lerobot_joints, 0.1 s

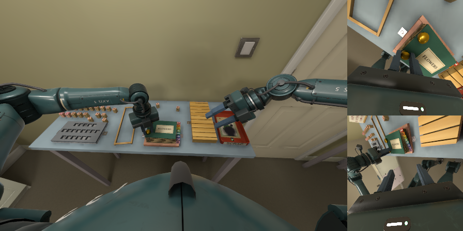R joints 114 60 -125 115 -42 43 27, 408 -134 1044, 0 72 -70, -2 -70 -72, 60. L joints 83 39 -96 106 -98 81 -84, 432 141 926, 0 0 -100, 48 -88 0, 23. Torso joints 441. Base. Head 3 46. Camera 110 4 1370, 70 3 -72, 5 -100 0
{"right_j1.pos": 114.1, "right_j2.pos": 60.4, "right_j3.pos": -124.5, "right_j4.pos": 114.6, "right_j5.pos": -42.4, "right_j6.pos": 43.4, "right_j7.pos": 27.3, "right_grip.pos": 55, "left_j1.pos": 83.1, "left_j2.pos": 38.7, "left_j3.pos": -96.4, "left_j4.pos": 105.5, "left_j5.pos": -98.1, "left_j6.pos": 81.4, "left_j7.pos": -83.8, "left_grip.pos": 21, "t1.pos": 440.9, "forward.pos": 0.0, "left.pos": 0.0, "turn_left.pos": 0.0, "pan.pos": 2.9, "tilt.pos": 45.9}

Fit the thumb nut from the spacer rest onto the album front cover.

{"right_j1.pos": 114.1, "right_j2.pos": 60.4, "right_j3.pos": -124.5, "right_j4.pos": 114.6, "right_j5.pos": -42.4, "right_j6.pos": 43.4, "right_j7.pos": 27.3, "right_grip.pos": 55, "left_j1.pos": 83.7, "left_j2.pos": 38.4, "left_j3.pos": -97.2, "left_j4.pos": 105.2, "left_j5.pos": -97.4, "left_j6.pos": 81.2, "left_j7.pos": -112.9, "left_grip.pos": 18, "t1.pos": 440.9, "forward.pos": 0.0, "left.pos": 0.0, "turn_left.pos": 0.0, "pan.pos": 2.8, "tilt.pos": 45.9}
